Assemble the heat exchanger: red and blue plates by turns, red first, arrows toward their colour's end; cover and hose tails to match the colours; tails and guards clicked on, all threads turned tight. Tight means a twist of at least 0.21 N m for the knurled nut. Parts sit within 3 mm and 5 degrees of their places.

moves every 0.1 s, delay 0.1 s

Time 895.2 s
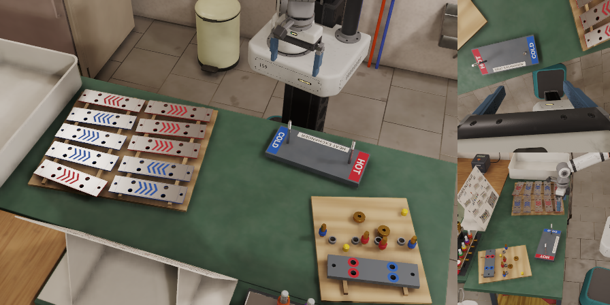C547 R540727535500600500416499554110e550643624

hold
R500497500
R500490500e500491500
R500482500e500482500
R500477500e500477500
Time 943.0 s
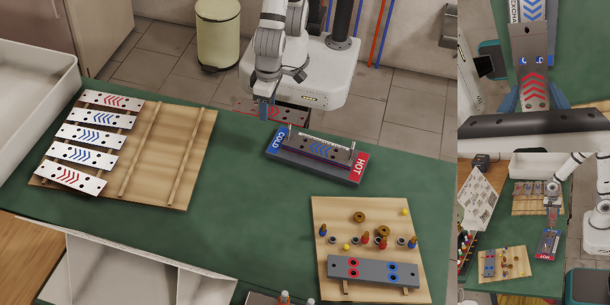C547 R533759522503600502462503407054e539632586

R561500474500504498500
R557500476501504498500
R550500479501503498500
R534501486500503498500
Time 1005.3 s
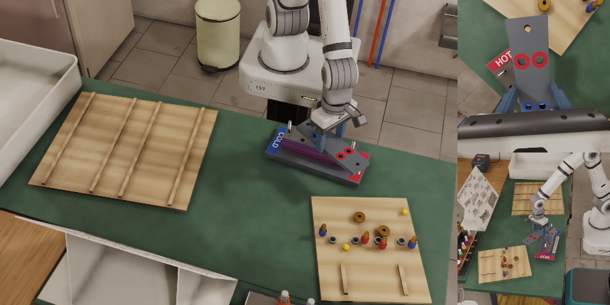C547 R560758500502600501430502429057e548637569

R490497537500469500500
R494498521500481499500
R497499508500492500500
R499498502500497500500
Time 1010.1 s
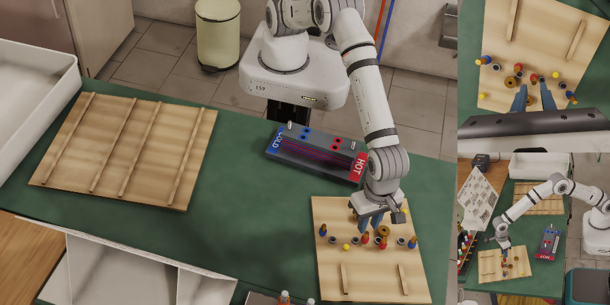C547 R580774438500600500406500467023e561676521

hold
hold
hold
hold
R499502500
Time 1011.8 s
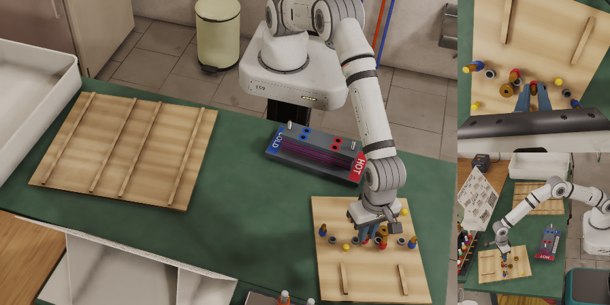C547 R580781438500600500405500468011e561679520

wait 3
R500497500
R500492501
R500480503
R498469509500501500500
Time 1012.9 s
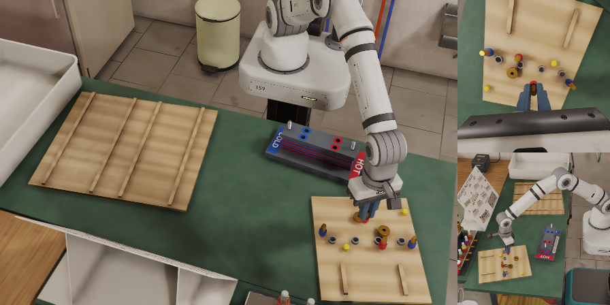C547 R577764450500600500403500476010e558661534

R488490566501515500500
R487496566500516500500
R487500566500516500500
R487501565501515500500
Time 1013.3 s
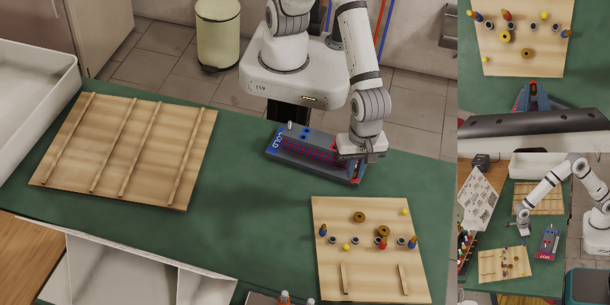C547 R572760480500600499400500500010e554645553

R489500560501514500500
R490501552501512500500
R493503536501508500500
R496505519501505500500
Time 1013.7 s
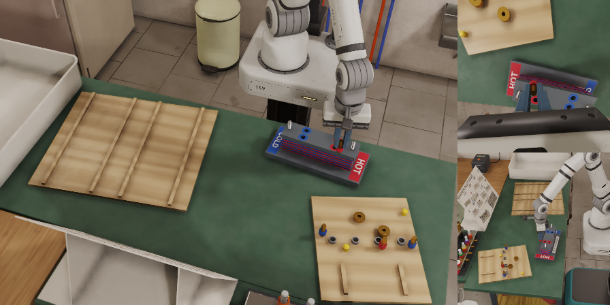C547 R569760500500600499401500516010e551638568

R499504507
hold
hold
hold
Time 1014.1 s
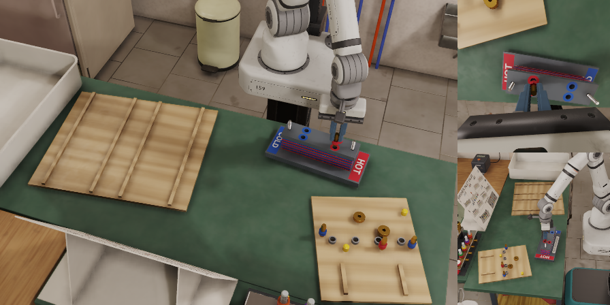C547 R568762503500600500402500519010e551638568

R500501499
R500503499
R500504498
R500504498
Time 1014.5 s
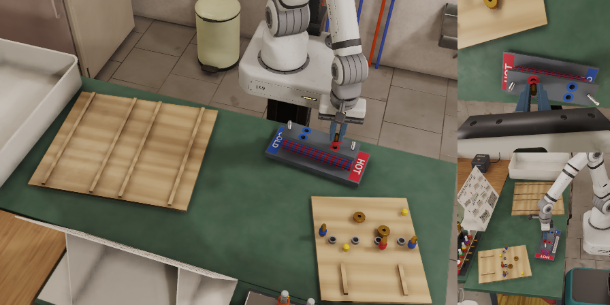C547 R568763503500600500402500519010e551638567

R500503499
R500503500
R500503500
R500503500
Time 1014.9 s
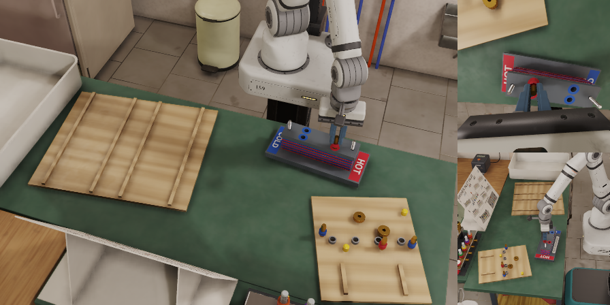C547 R568764502500600500402500519010e551639566

hold
hold
hold
R500503500
R500507500
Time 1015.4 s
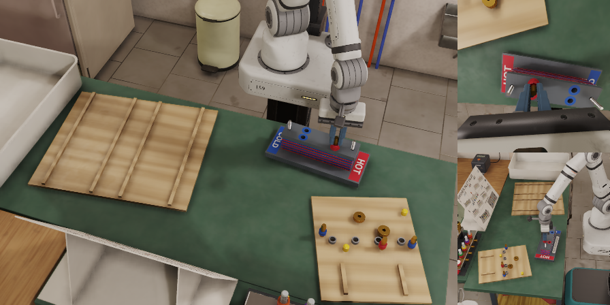C547 R568765502500600500402500519010e552639565

R500510500
R500513500
R500515499500500500500
R500516500
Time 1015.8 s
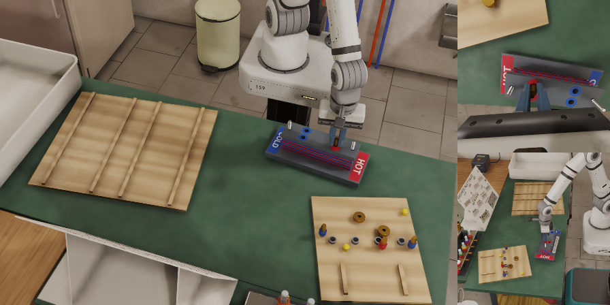C547 R568766502500600499402501519011e552639564

R500515500
R500515500
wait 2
R500509500
R500504500
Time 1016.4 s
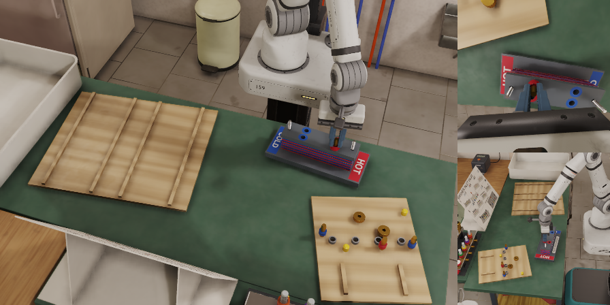C547 R568766502500600499402500519010e552639564

R500501500
R500498500
hold
hold
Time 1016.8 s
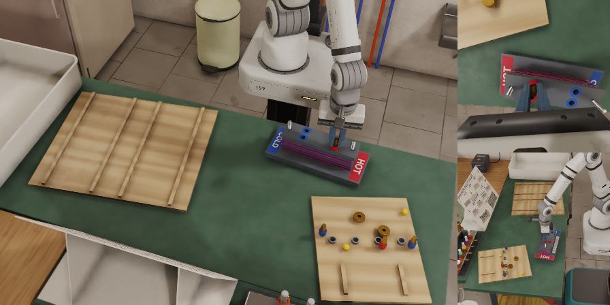C547 R568766502500600499402500519010e552639565

R500498500500500500512
hold
hold
R500499500501500500500
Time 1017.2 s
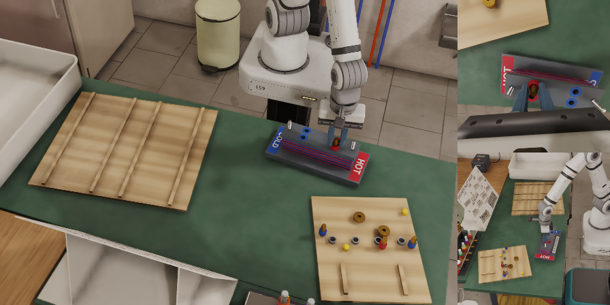C547 R568766502500600499402500519022e552639565

hold
hold
hold
R500496501
R500490500
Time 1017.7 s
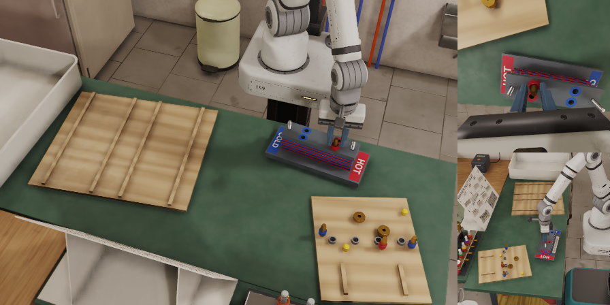C547 R568765502500600500402500519022e552639565

R501483496
R503479489500501500500
R509484472500502500500
R515492455500503500500
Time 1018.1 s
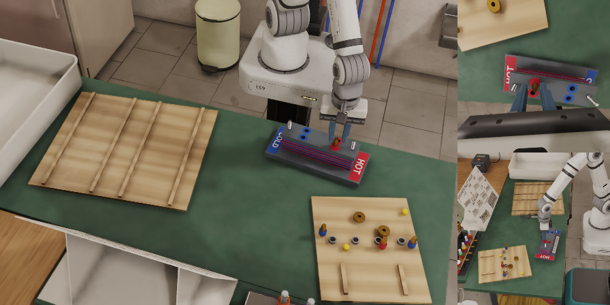C547 R569758499500600500402500520022e552639566

R520499442500504500500
R521501436500505500500
R522501434500505500500
R522504434500505500500
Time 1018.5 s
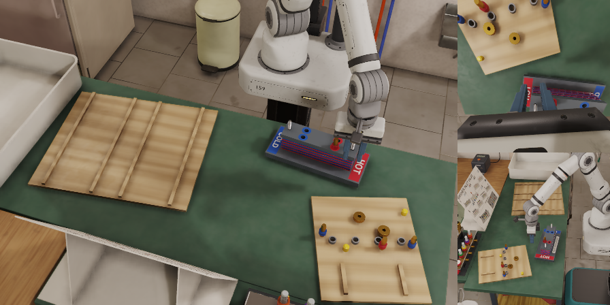C547 R578758472500600500404500526022e557649548

R522513434499505500500
R522523434499505500500
R521532438499504499500
R518535445499504499500
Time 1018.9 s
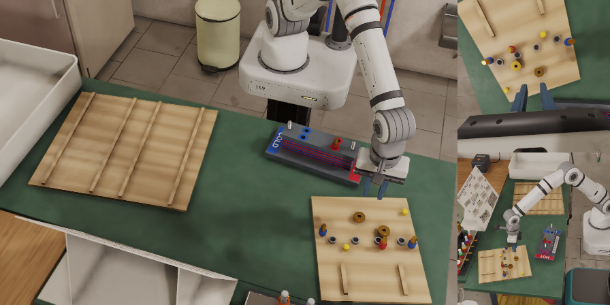C547 R585764448499600501405499532022e563669527

R512527463
R507516479
R503506492499501500500
hold
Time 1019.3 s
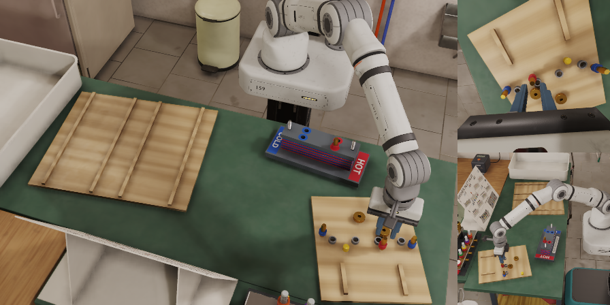C547 R590774434500600500406500535022e566683519

hold
hold
hold
hold
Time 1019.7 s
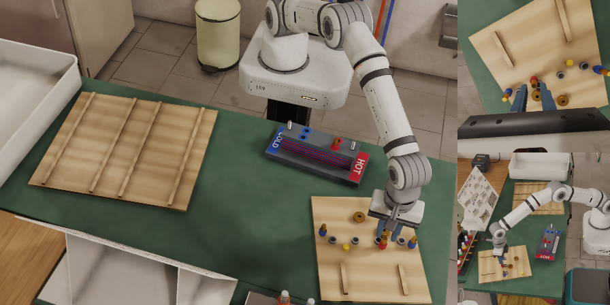C547 R590774434500600500407500536022e566683519

R500503500
R500506500
R500513500
R500516500
R500515500
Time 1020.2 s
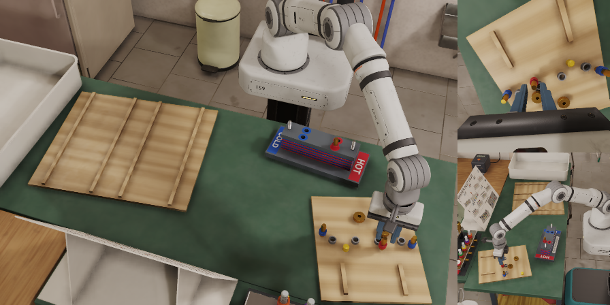C547 R590778434500600500407500536022e566685518

R500509500
hold
hold
R500500500500499500477
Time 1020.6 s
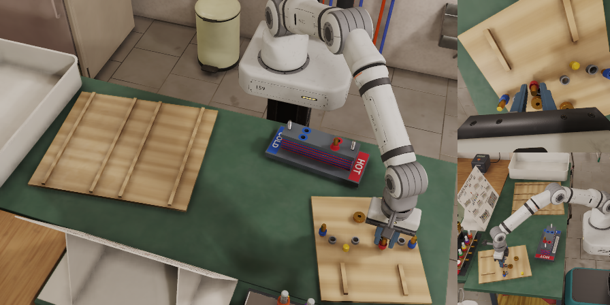C547 R590781434500600500407500536022e566686517

R500500500
R500500500500500500500
hold
hold
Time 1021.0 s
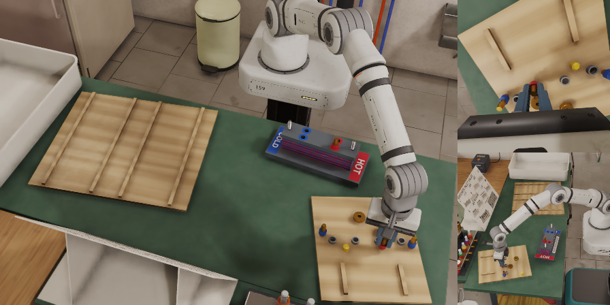C547 R590781434500600500406500535012e566686517

hold
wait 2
R500496500
R500492501
R499481504
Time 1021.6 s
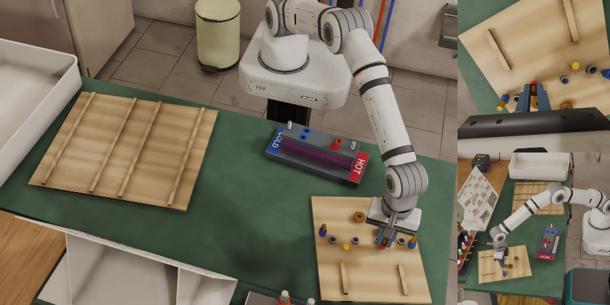C547 R590780434500600500406500535011e566685518

R497471509
R494461523
R490457539
R486455553
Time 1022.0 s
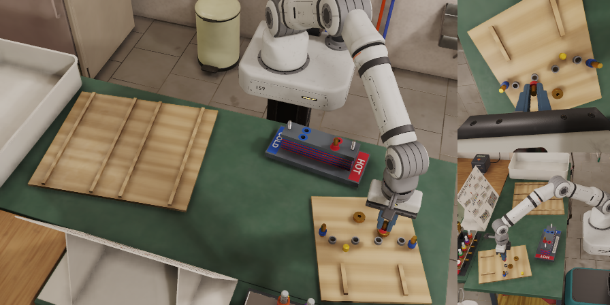C547 R587763445500600499406500535011e564670526

R484458561
R483468564
R483479565
R483490564
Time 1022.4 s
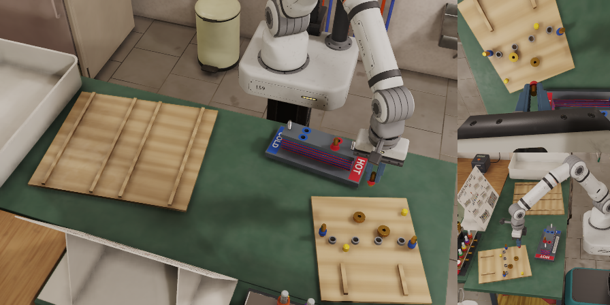C547 R581752468500600499406501535011e558649548

R484496564
R484500564
R484501563
R485506557
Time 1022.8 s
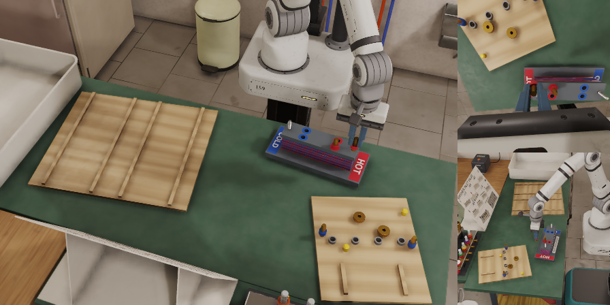C547 R575751494500600499406501535011e552638568

R487512548
R492521531
R496526516
R499522505
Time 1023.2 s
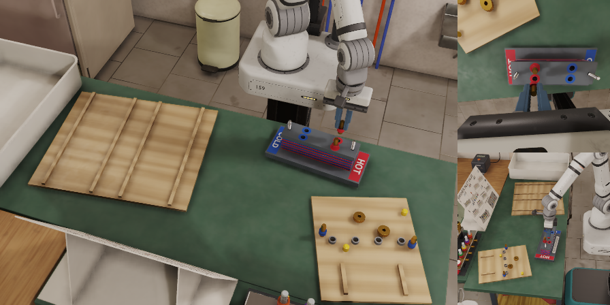C547 R571758509500600500406500535011e551636574

R500513501
R500505500
hold
hold
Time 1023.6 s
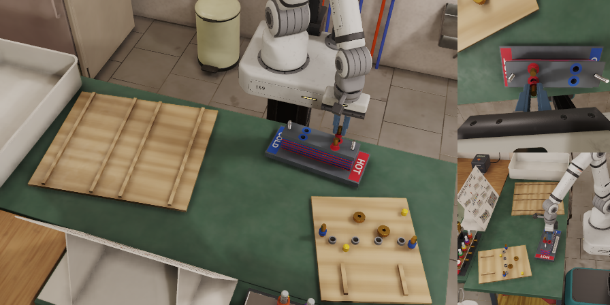C547 R571762509500600500406500535011e552636572

hold
R500501500
R500503499
R500504499
R499503499
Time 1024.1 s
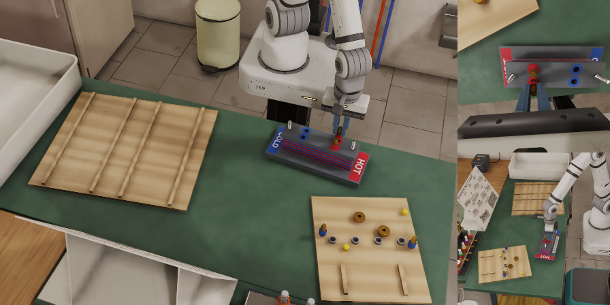C547 R571763509500600500406500535011e552637571

R499503499
R500503499
R500503500
R500504500
